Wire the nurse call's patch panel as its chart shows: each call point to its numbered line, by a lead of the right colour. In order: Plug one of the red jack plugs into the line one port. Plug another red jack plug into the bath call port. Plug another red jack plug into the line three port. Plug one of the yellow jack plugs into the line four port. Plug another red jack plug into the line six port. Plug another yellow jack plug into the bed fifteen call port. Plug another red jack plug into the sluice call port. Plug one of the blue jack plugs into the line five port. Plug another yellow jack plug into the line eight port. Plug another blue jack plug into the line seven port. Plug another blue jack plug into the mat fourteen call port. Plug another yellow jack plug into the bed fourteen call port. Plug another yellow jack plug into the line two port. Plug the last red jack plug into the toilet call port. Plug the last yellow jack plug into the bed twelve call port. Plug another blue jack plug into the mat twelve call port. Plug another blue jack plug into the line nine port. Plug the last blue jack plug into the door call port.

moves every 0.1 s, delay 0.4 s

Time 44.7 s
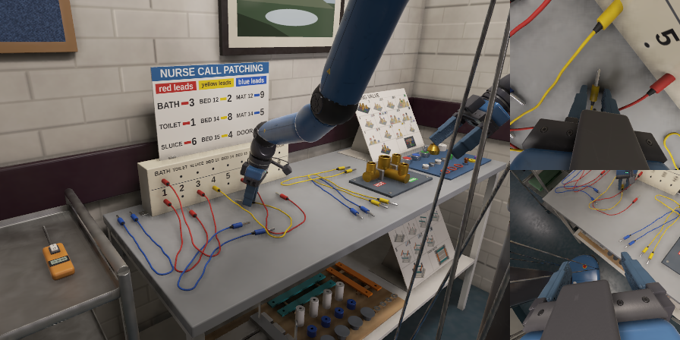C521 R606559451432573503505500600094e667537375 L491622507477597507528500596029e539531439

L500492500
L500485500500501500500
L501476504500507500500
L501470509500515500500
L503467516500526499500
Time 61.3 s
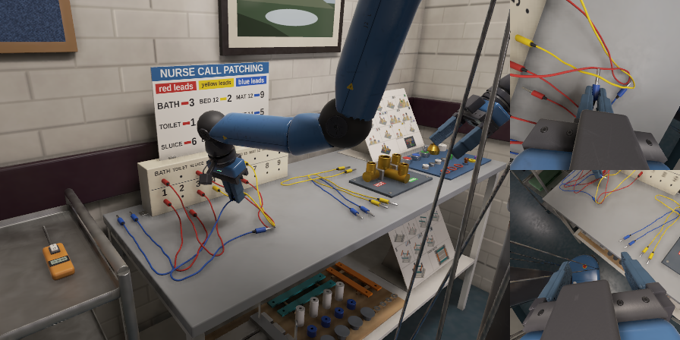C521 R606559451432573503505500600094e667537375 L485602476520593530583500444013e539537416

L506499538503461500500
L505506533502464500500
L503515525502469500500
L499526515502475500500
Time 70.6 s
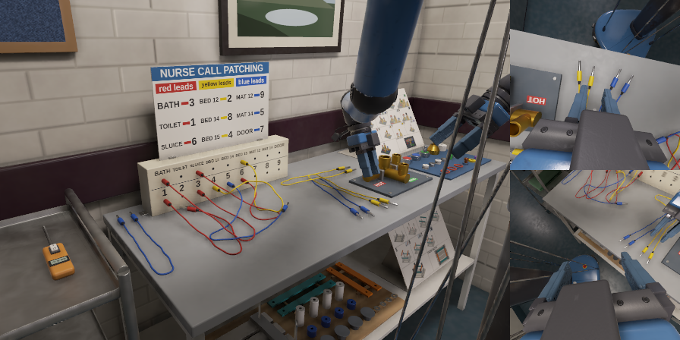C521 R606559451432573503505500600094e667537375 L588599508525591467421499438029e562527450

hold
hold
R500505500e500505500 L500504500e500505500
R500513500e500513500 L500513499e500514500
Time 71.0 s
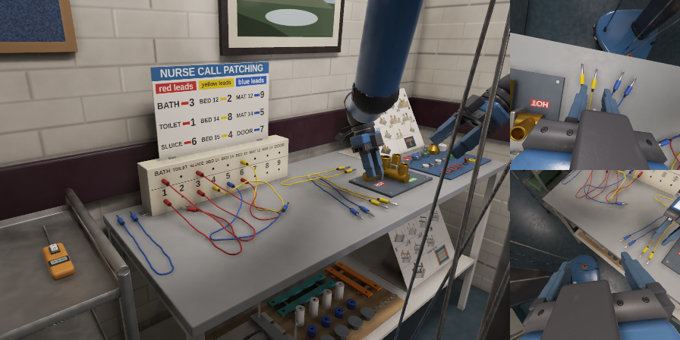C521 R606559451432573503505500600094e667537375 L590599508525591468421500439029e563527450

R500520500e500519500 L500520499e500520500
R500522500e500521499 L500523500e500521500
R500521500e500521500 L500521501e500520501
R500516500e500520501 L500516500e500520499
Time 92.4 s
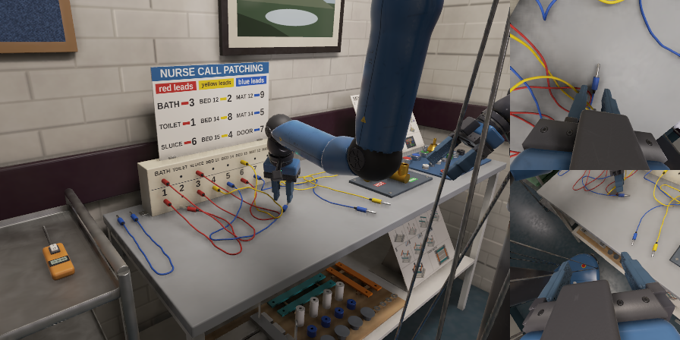C521 R606572451432573503505500600094e667549375 L518612493508597522593500464030e553551411

L515510499
L504515503
L489510507
L480505509
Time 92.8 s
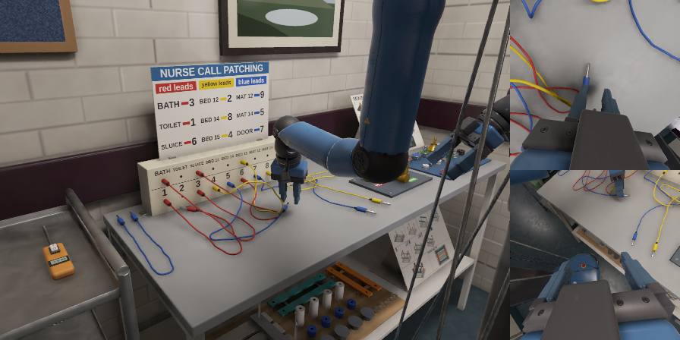C521 R606572451432573503505500600094e667550375 L524613492509597522594500465030e555551408

L481505508
L487508504
L494509502
L499507500
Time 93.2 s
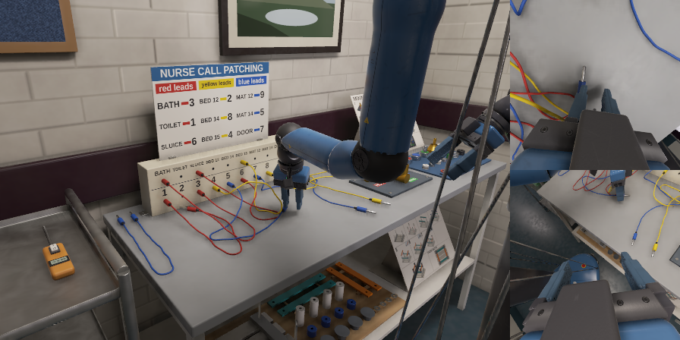C521 R606572451432573503505500600094e667550375 L524618493509597522594500465030e555551409

L500503500
hold
hold
L500500500500500500470
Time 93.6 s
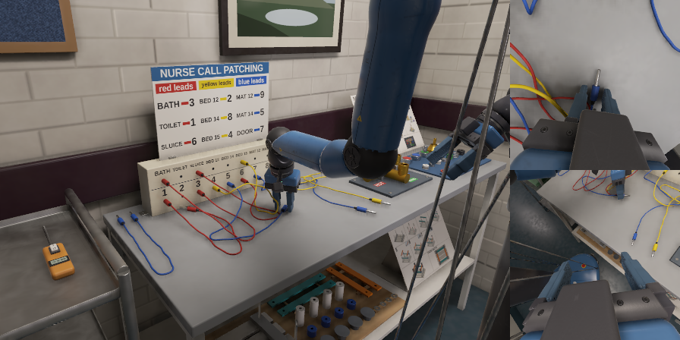C521 R606572451432573503505500600094e667550375 L519621495509597522594499465030e552551413

hold
hold
hold
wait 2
L500499500
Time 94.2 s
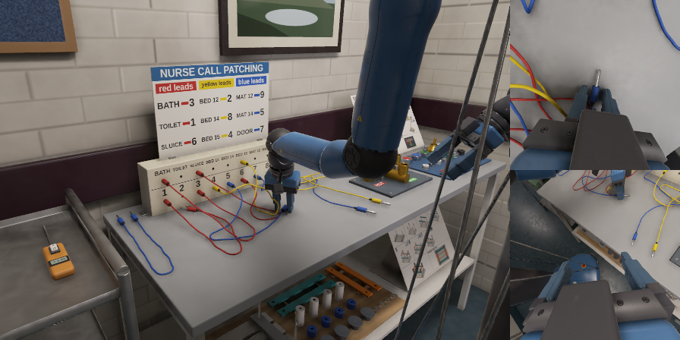C521 R606572451432573503505500600094e667549375 L519622495509597522594500465027e552551413

L500496500
L500492500
L500489500
L500488500
L500492499
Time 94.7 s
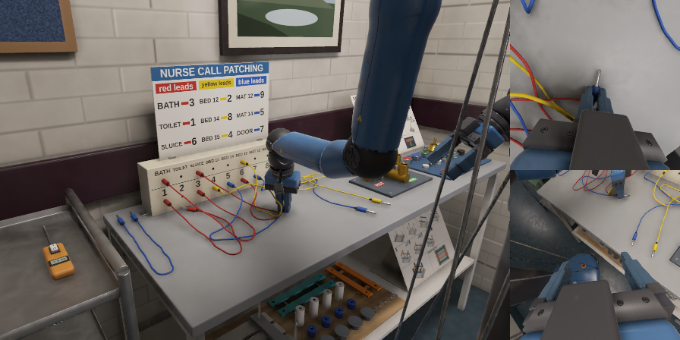C521 R606572451432573503505500600094e667550375 L519622495509597522594500465013e552551413

L500497500
hold
hold
L500494500
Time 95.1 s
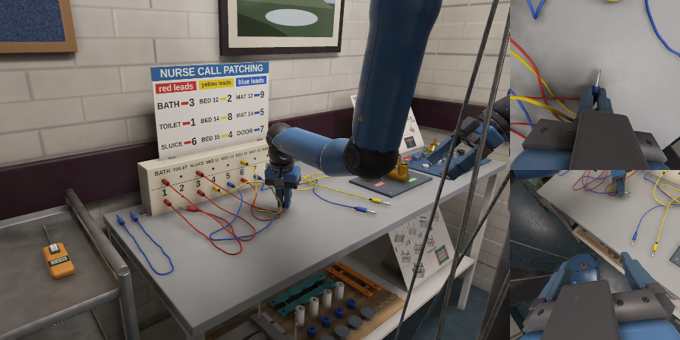C521 R606572451432573503505500600094e667550375 L519617495509597522594500465013e552551413

L500486501
L500475503500497500500
L499467507500492500500
L498464515500483500500
L497467525499475500500
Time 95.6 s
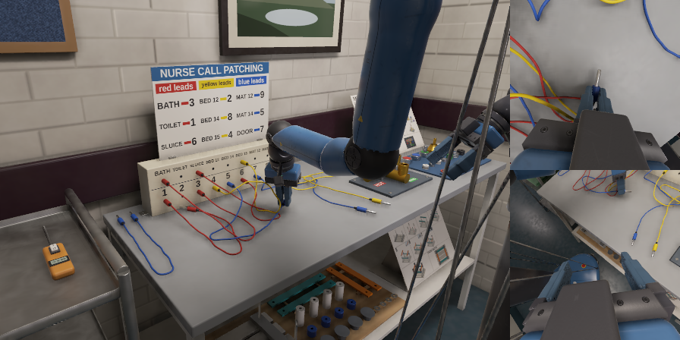C521 R606572451432573503505500600094e667550375 L519616495509597522594500465013e552551413

L496474536499469500500
L496481543500465500500
L496487547501464500500
L497491547501465500500
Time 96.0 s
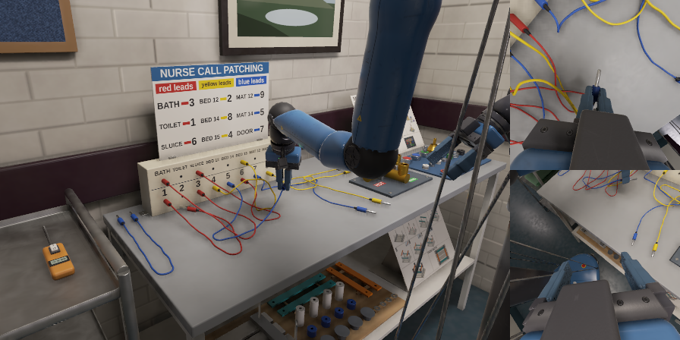C521 R606572451432573503505500600094e667550375 L518603499505597523598500478013e552551414

L497494546500469500500
L498496544500476500500
L499502538501486500500
L500509529501494500500
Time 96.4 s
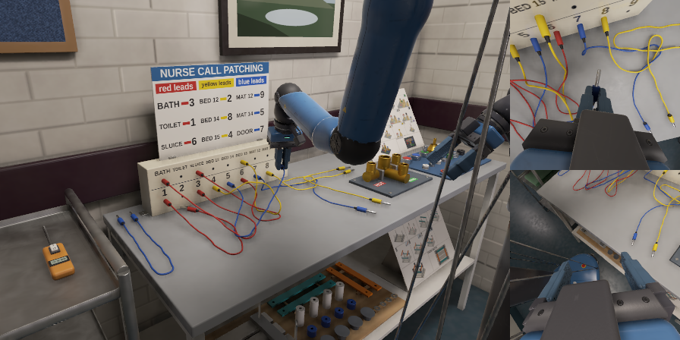C521 R606572451432573503505500600094e667550375 L517594517493597522596500528013e548548429

L500511516
L500510505
L500506500
hold
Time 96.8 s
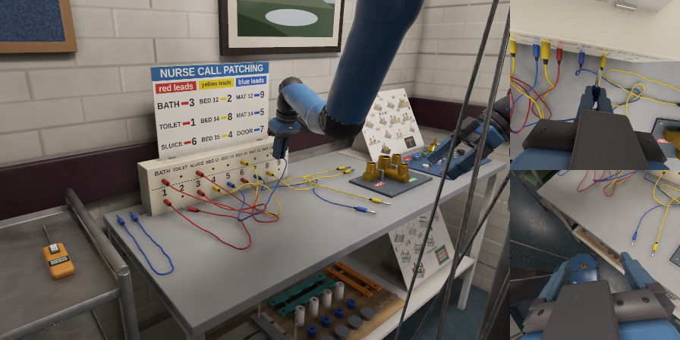C521 R606572451432573503505500600094e667549375 L516593536486597518580500560013e545540448

hold
hold
hold
L498500503499500500500
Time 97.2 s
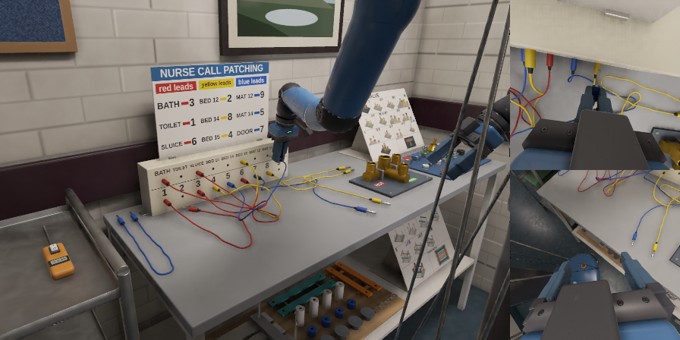C521 R606572451432573503505500600094e667549375 L516597540485597519579500562013e544538452

L497499505
L496499505499500499500
L495499506
L494500507
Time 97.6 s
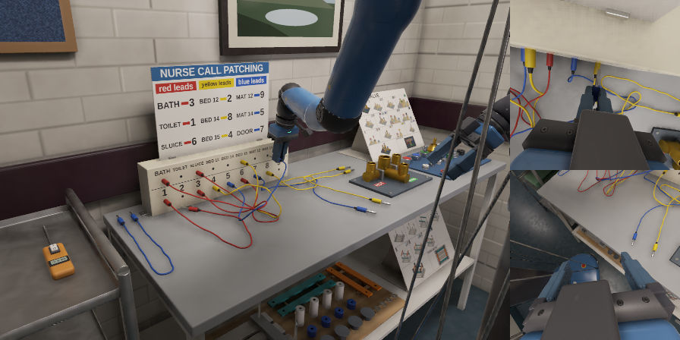C521 R606572451432573503505500600094e667550375 L516597540486597519579500562013e544538451

L494500507
L493500510
L492500511
L491500512
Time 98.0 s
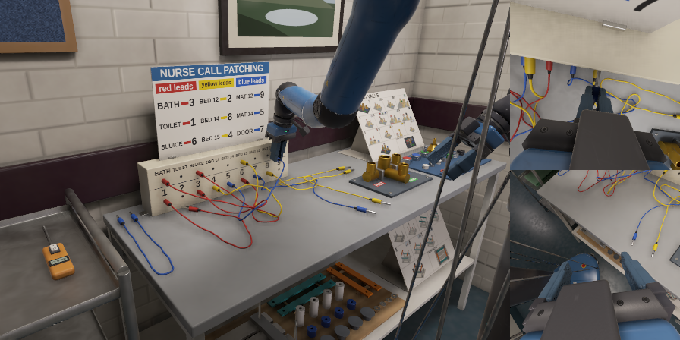C521 R606572451432573503505500600094e667550375 L514597542486598517579500561013e543536455

L491500512
L489500514
L488500516
L488500517
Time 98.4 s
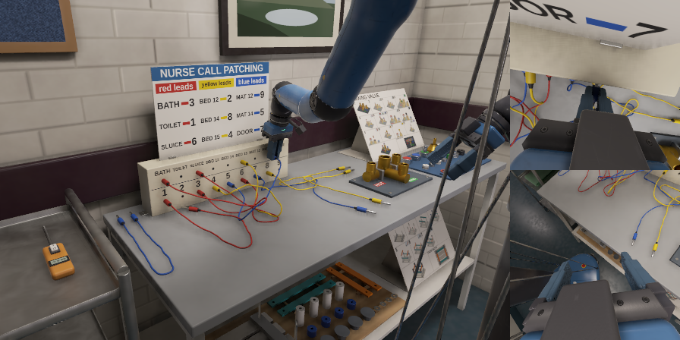C521 R606572451432573503505500600094e667549375 L511597546487598517579500562013e541533460

hold
L491500513503500502500
hold
hold
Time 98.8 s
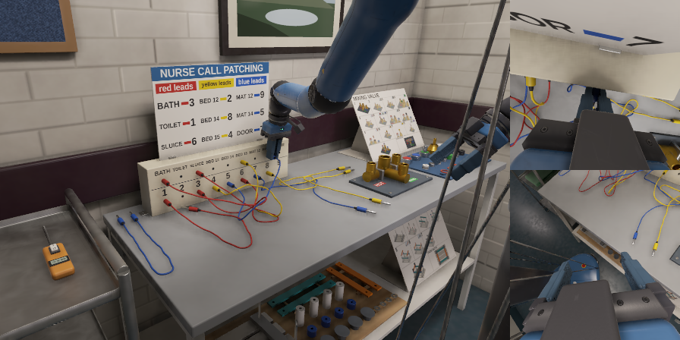C521 R607572449432573504505499600094e668549374 L511597546488598515579500561013e539530463

L497500505
L500500501503500502514
L501499500502500501500
hold
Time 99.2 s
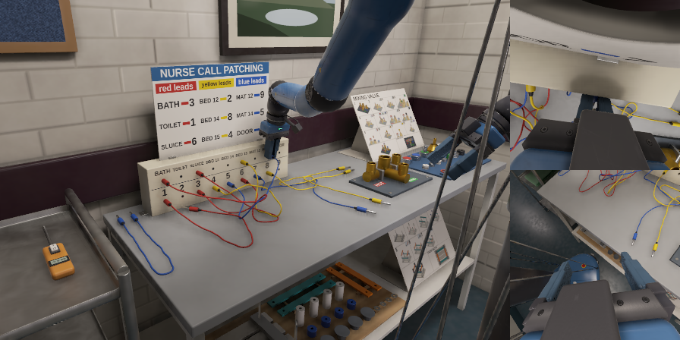C521 R606572450432573504505500600094e667549375 L509597548487598515579500562013e539529464

L500499500
hold
hold
L500500499
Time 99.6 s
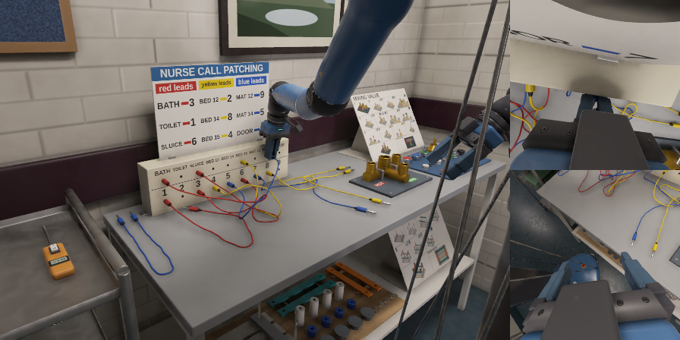C521 R606572451432573503505500600094e667550375 L509597548486598517579500562013e540531462

L503496496
L507491492
L511486488
L515484486500502500503
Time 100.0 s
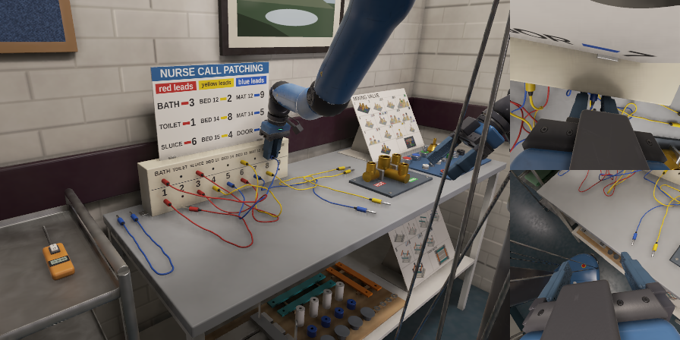C521 R606572451432573503505500600094e667550375 L510597548486597518579500562027e540531462

L523490487500507500500
L530498488500513500500
L536503489500524500500
L539505489499533500500
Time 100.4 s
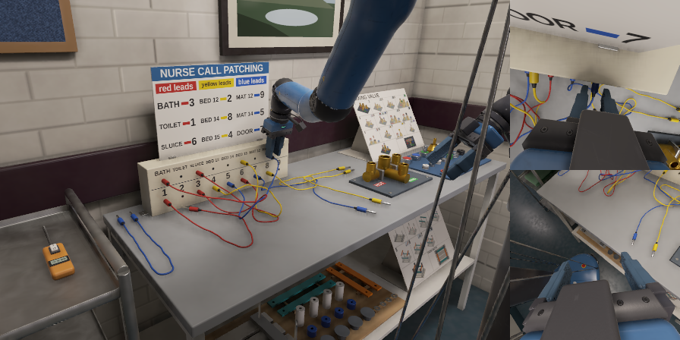C521 R606572451432573503505500600094e667550375 L512594545486597518579500562027e542534457

L539505489500539500500
L536503489500541500500
L534503488500542499500
L533504488500541499500
